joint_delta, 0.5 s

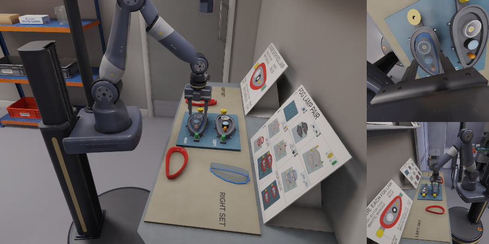R joints 0 27 104 0 48 -74, 434 0 88, 1 0 -100, 96 -28 1, 57. Torso joints 542. Base. Camera 307 -953 625, 6 85 -52, 100 -7 -1

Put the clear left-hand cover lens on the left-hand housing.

R650549417500535641513
